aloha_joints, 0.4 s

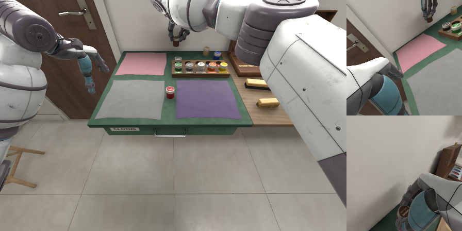R joints 130 3 -95 43 -125 81 -66, 1082 -5 910, 32 16 -93, 46 -89 0, 30, tips 22 29 153, 30 79 155, 6 80 155. L joints 71 47 -12 123 46 -102 32, 698 321 895, 0 0 -100, -100 0 0, 119, tips 21 13 152, 30 -130 154, 6 -130 154. Torso joints 279. Base. Camera 253 2 1221, 62 1 -79, 2 -100 0
[1.238, 0.814, -0.216, 2.151, 0.801, -1.785, 0.564, 1.00, 0.021, 0.013, 0.152, 0.030, -0.130, 0.154, 0.006, -0.130, 0.154, 2.266, 0.058, -1.666, 0.757, -2.180, 1.408, -1.160, 0.25, 0.022, 0.029, 0.153, 0.030, 0.079, 0.155, 0.006, 0.080, 0.155, 0.279, 0.000, 0.000, 0.000]

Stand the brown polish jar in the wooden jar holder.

[1.238, 0.814, -0.216, 2.152, 0.801, -1.786, 0.564, 1.00, 0.021, 0.013, 0.152, 0.030, -0.130, 0.154, 0.006, -0.130, 0.154, 2.296, 0.318, -1.666, 1.219, -2.184, 1.441, -1.103, 0.12, 0.023, 0.043, 0.150, 0.030, 0.070, 0.152, 0.006, 0.075, 0.153, 0.279, 0.000, 0.000, 0.000]
